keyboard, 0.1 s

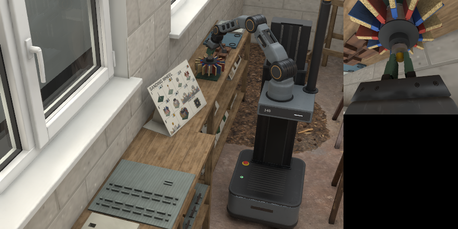R 256 1264 2816, -28 93 25, -66 0 -75, 17. Base. Camera 1437, 0 53 85, 100 0 0

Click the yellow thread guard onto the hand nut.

> z17
